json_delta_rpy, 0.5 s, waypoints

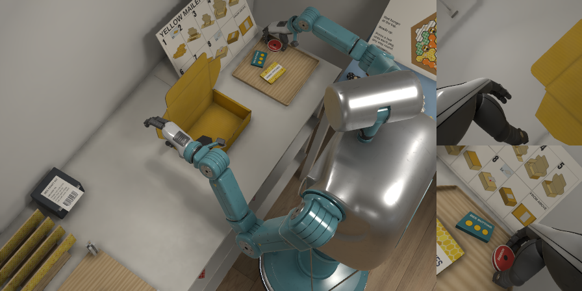R 569 -466 819, 0 0 -100, 100 0 0, 57, tips 15 10 124, 21 81 125, 4 83 125. L 596 202 1049, 71 0 -71, -71 0 -71, 73, tips 15 -3 124, 21 -91 126, 4 -91 125. Base. Camera 42 718 2365, 26 -39 -88, -82 -57 1

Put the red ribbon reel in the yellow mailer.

{"right": {"position": {"x": -0.7, "y": -0.5, "z": 2.3}, "rotation": {"roll": -0.1, "pitch": 0.0, "yaw": 0.1}, "grip": 0.37, "thumb": {"thumb_x": 1.0, "thumb_y": 15.7, "thumb_z": -1.7}, "index": {"index_x": -0.8, "index_y": -11.2, "index_z": -0.8}, "middle": {"middle_x": 0.0, "middle_y": -7.9, "middle_z": -0.6}}, "left": {"position": {"x": 0.1, "y": 0.0, "z": -0.1}, "thumb": {"thumb_x": 0.1, "thumb_y": 0.1, "thumb_z": 0.0}, "index": {"index_x": -0.1, "index_y": -0.2, "index_z": 0.0}, "middle": {"middle_x": 0.1, "middle_y": -0.3, "middle_z": 0.0}}, "base": {"forward": -0.3, "left": 0.2, "turn_left": 0.0}}
